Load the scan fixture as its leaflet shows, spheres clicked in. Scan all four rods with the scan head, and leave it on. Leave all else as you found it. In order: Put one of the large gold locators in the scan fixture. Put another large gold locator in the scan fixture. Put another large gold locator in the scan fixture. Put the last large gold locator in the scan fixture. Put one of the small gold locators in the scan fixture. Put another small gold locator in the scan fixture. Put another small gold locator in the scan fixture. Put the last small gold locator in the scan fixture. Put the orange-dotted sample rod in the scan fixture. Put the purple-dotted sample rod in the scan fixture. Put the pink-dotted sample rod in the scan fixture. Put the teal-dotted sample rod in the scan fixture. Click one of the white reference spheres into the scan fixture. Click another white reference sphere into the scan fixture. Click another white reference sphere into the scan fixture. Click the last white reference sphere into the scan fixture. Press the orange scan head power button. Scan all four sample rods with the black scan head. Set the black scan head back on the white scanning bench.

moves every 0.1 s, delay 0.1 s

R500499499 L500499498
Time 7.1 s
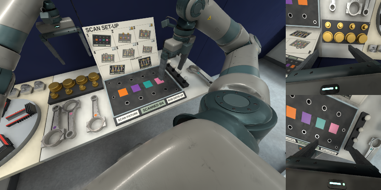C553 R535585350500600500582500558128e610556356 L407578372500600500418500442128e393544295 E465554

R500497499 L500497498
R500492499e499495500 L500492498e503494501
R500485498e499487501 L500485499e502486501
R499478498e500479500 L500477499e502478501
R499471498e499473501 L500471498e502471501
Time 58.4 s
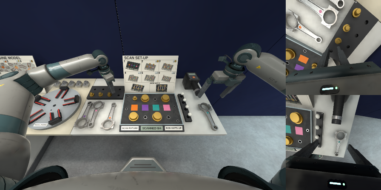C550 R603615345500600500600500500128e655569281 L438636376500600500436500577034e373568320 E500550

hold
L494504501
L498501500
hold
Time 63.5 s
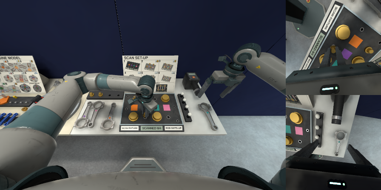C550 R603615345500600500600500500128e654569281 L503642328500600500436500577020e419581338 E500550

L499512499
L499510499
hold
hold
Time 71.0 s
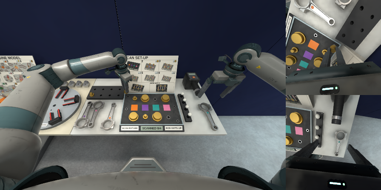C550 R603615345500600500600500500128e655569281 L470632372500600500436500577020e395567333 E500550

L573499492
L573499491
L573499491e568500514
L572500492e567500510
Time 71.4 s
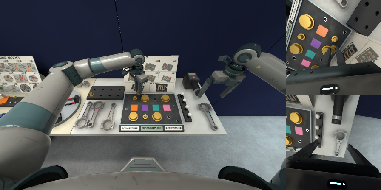C550 R603615345500600500600500500128e654569281 L494632370500600500436500577020e414569340 E500550

L568505493e564502506
L561512493e559507502
L544521495
L525525496
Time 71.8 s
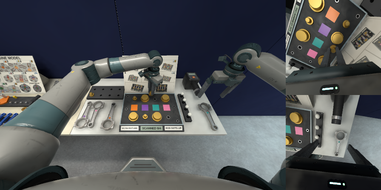C550 R603615345500600500600500500128e654569281 L516634368500600500436500577020e435569343 E500550

L510520498
L502511499
L500504499
hold
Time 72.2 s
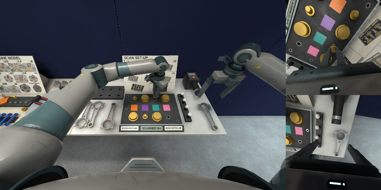C550 R603615345500600500600500500128e654569281 L523640367500600500436500577020e441573342 E500550

hold
hold
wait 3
L498498499
hold
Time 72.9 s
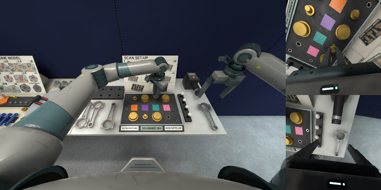C550 R603615345500600500600500500128e654569281 L523641367500600500436500577020e441573342 E500550

hold
hold
L499504500
L499509500
L499513499
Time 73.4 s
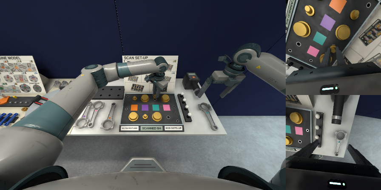C550 R603615345500600500600500500128e654569281 L523641367500600500436500577020e441573342 E500550

L499514499
L499512499
L499510499
hold
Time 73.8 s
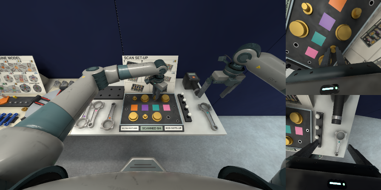C550 R603615345500600500600500500128e654569281 L523646368500600500436500577020e441576341 E500550

hold
L499500499
hold
hold
L499499499500500500515
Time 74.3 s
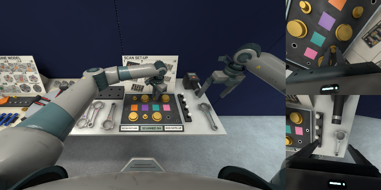C550 R603615345500600500600500500128e654569281 L523647368500600500436500577020e441577341 E500550

L499499499500500500514
hold
hold
L499492499
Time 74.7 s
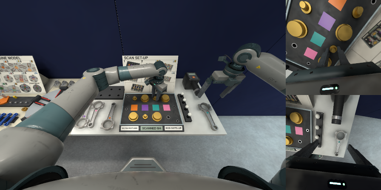C550 R603615345500600500600500500128e654569281 L523647368500600500436500577034e441577341 E500550

L499481499
L491470500
L476464501
L457468502e461482503
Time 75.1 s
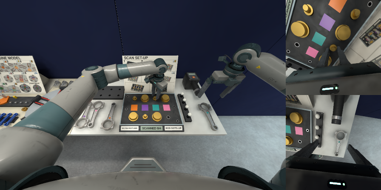C550 R603615345500600500600500500128e654569281 L522642368500600500436500577034e441575341 E500550

L442478503e448486500
L432490504
L428496505
L426499504
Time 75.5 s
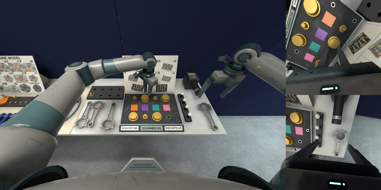C550 R603615345500600500600500500128e654569281 L504635369501600501436500577034e426570342 E500550

L426499504
L426499504
L426499505e442495480
L426499504
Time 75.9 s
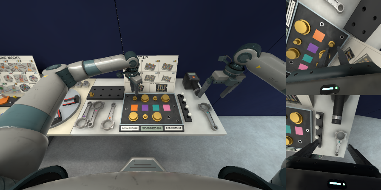C550 R603615345500600500600500500128e654569281 L481635371501600500436500577034e405570337 E500550

L426499505
L426498505
L426499505
L426499504
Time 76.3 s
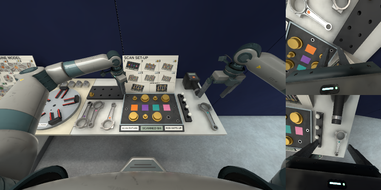C550 R603615345500600500600500500128e655569281 L457635373501600500436500577034e386568329 E500550

L426499504
L426499504e460493470
L426499504e463493470
L426499504e466491471
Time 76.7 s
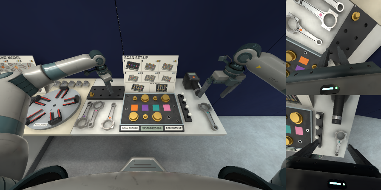C550 R603615345500600500600500500128e655569281 L434635374501600500436500577034e372567319 E500550

L427499505
L428500505
L430501505
L438504503
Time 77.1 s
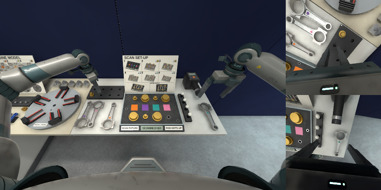C550 R603614345500600500600500500128e655569281 L411635376501600500436501577034e361564309 E500550

L451510503
L468512501
L483510500
hold
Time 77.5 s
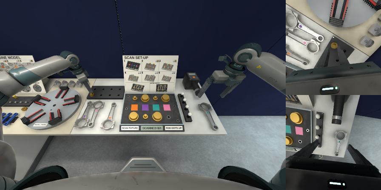C550 R603614345500600500600500500128e655569281 L396638377501600500436501577034e355565303 E500550

hold
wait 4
L501499500
hold
hold
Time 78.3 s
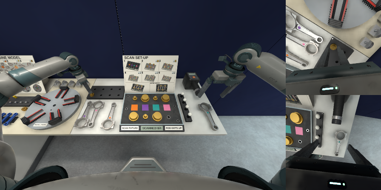C550 R603614345500600500600500500128e655569281 L395639377500600500436500577034e355565302 E500550

L501499499
hold
hold
L500506499
L500512499
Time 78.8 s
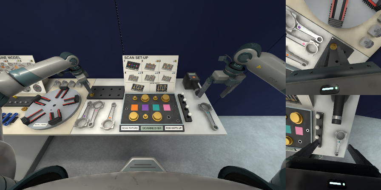C550 R603614345500600500600500500128e655569281 L395639378500600500436500577034e355565302 E500550

L500517499
L500519499
L500517499
L500513499
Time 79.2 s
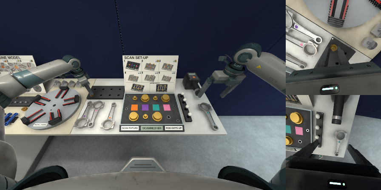C550 R603614345500600500600500500128e655569281 L395644378500600500436500577034e356567302 E500550

L500508499
hold
hold
L500499499500500500466
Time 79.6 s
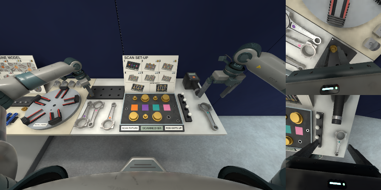C550 R603614345500600500600500500128e655569281 L395647378500600500436500577034e356569302 E500550

hold
L500499499
hold
L500497499
L500487499e500491502
L501475498e499487502
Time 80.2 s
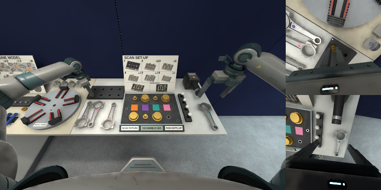C550 R603614345500600500600500500128e655569281 L395647378500600500436500577020e356569302 E500550

L509461496
L520455492
L537463487
L553476482
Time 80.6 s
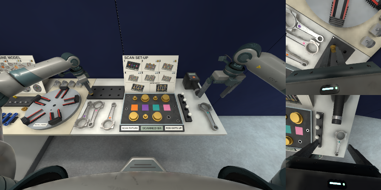C550 R603614345500600500600500500128e655569281 L397638377500600500436500577020e355564302 E500550

L564489478
L568495476
L569498475e523505524
L569499475e526505526
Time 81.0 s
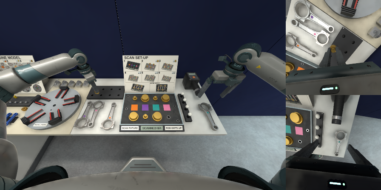C550 R603614345500600500600500500128e655569281 L416632371500600500436500577020e359564307 E500550

L569499475e529504528
L570499475e533504530
L569499476
L569499476
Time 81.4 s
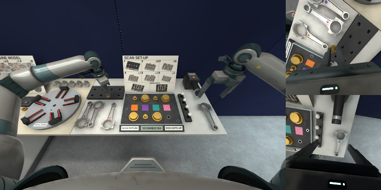C550 R603615345500600500600500500128e655569281 L438632363500600500436500577020e367565316 E500550

L569499475
L569499475
L569499475
L569499476
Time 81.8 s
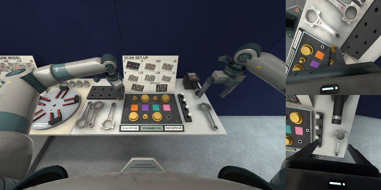C550 R603615345500600500600500500128e655569281 L460632356500600500436500577020e381568326 E500550

L569499475
L569499475
L569499475e564504523
L569499476
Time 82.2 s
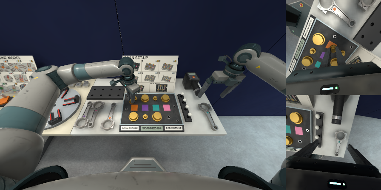C550 R603615345500600500600500500128e655569281 L482632349500600500436500577020e399570335 E500550

L568499476
L568499476
L568499475
L568499475
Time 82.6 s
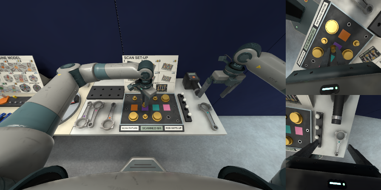C550 R603615345500600500600500500128e654569281 L505632341500600500436500577020e420571341 E500550

L569499475
L568500476
L564506477
L557513480
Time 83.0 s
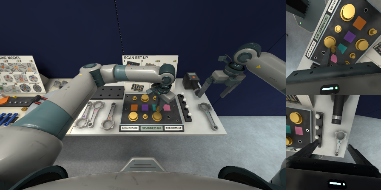C550 R603615345500600500600500500128e654569282 L527632334500600500436500577020e443572342 E500550

L540521485
L523524491
L509519495
L502511498
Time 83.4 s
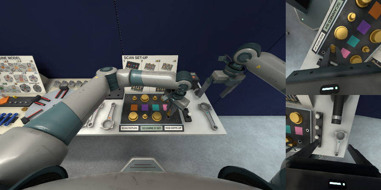C550 R602615345500600500600500500128e654569282 L541636329499600500436500577020e458576340 E500550

hold
L499501499
hold
hold
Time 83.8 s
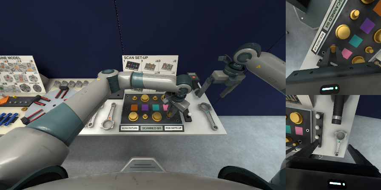C550 R603614345500600500600500500128e654569282 L543641328500600500436500577020e458578339 E500550

L499499499
hold
hold
hold
hold
L498499499
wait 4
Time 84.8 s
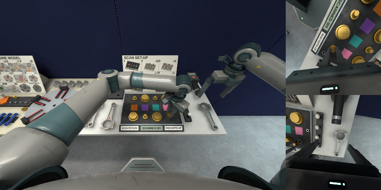C550 R603615345500600500600500500128e654569282 L543641328500600500436500577020e458578339 E500550

L500504499e502498500
L500509500e503501499
L500513500e502505498
L500513500
L499512499
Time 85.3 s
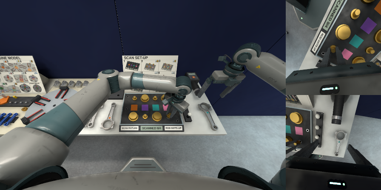C550 R603615345500600500600500500128e654569282 L543643328500600500436500577020e458578339 E500550

L499510499
hold
hold
hold
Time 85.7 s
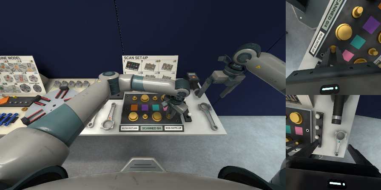C550 R603615345500600500600500500128e654569282 L543647329500600500436500577020e458581338 E500550

hold
L499499499500500500514
hold
hold
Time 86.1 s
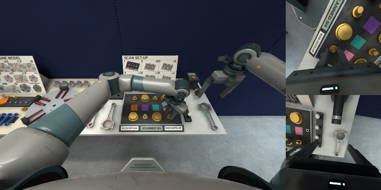C550 R603615345500600500600500500128e654569282 L543647328500600500436500577034e458581338 E500550

hold
L498493499
L497482500
L487475504
L470475511
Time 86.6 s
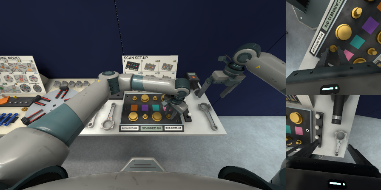C550 R603615345500600500600500500128e654569282 L542645329500600500436500577034e458580338 E500550

L452482515
L439489513
L431495508500500500512
L428498503
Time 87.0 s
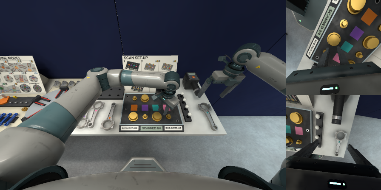C550 R602615345500600500600500500128e654569282 L528639333501600500436500577034e446576341 E500550

L428499500500496501500
L429499498500490501500e433497493
L431499497499483501500
L432499497499479501500
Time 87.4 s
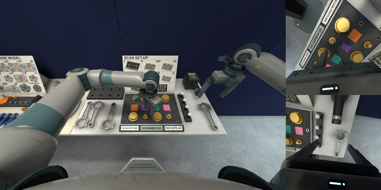C550 R603615345500600500600500500128e654569281 L506639333500600501432500573046e424577340 E500550

L432499496499476501500
L432499496500475501500
L432499496500475500500
L432499497500475500500
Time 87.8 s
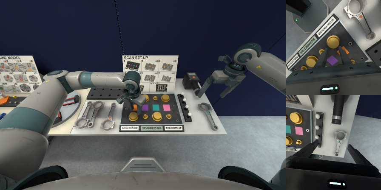C550 R603615345500600500600500500128e654569281 L484639333500600500415500553046e402576335 E500550

L432499497500475500500
L432500497500475501500
L433500497499476501500
L434501497499476501500
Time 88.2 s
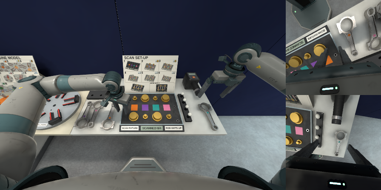C550 R603615345500600500600500500128e655569281 L465639332500600501405500530046e381576324 E500550

L442504497500480500500
L453510497500485500500
L469512498
L483509499500496501500
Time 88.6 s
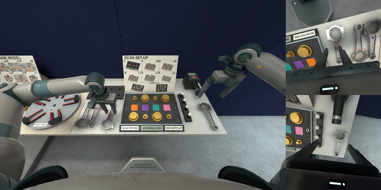C550 R603614346500600500600500500128e655569282 L445640331500600500400500506046e364575310 E500550

L493505499
hold
hold
hold
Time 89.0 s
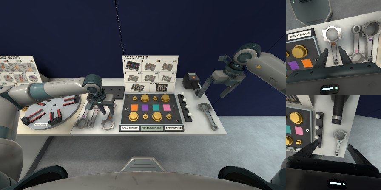C550 R603615346500600500600500500128e655569281 L442642331500600500400500504046e361575307 E500550

L499506500500501500500e500501500
L498513501500502499500e500503498
L498522500
L498527500
L499527499500501500500
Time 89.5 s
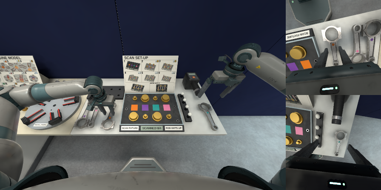C550 R603615346500600500600500500128e655569282 L442646332500600500400500505046e361576306 E500550

L499523499
L500515499
hold
L500502499
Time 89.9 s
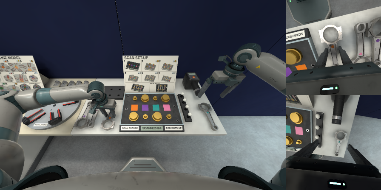C550 R603615346500600500600500500128e655569281 L442654332500600499400500506046e361580305 E500550

L500500499501500500460
L499499499501500500460
L499499499500500500462
L500499499500500500500
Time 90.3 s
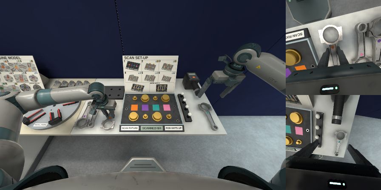C550 R603615346500600500600500500128e655569282 L442655332500600500400500506032e361581305 E500550

L500497499
L500488499
L500476499
L500458500
L503446501
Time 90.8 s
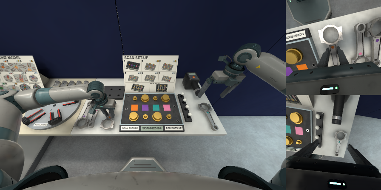C550 R603615345500600500600500500128e655569281 L442651331500600500400500506032e361580305 E500550

L516446504500499500500e513475522
L533454509500498500500e528482534
L550470514500498500500e544491544
L560483517500497500500e555499547
